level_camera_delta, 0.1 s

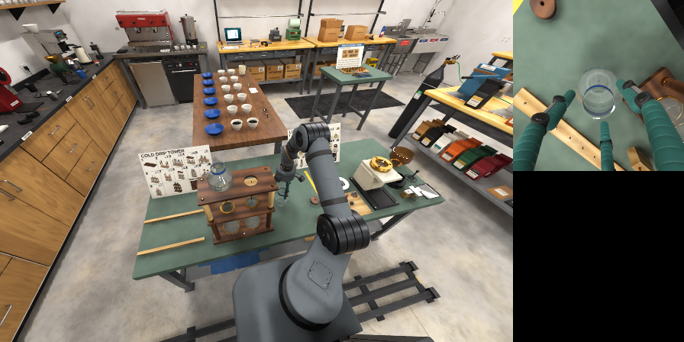R 151 810 598, 0 100 0, 22 0 -97, 82. Base. Camera 952, 0 73 68, 100 0 0

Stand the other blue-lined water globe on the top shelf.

R500502499500500500500 B500500500
